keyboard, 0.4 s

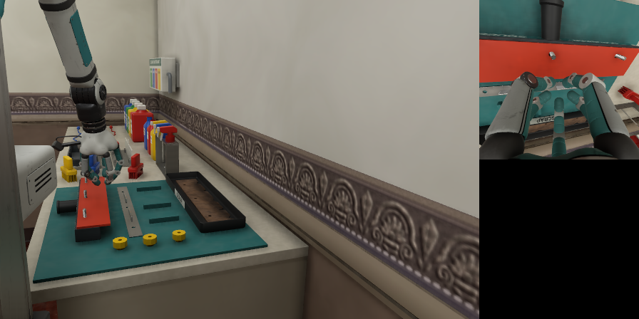R -379 308 1025, 1 97 25, 47 -23 85, 30, tips 0 -23 147, 21 -7 146, 13 19 146, -13 18 147, -21 -7 146. Camera 411, 1 23 97, 100 -3 0

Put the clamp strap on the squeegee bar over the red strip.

> d5 w5 q5 l1
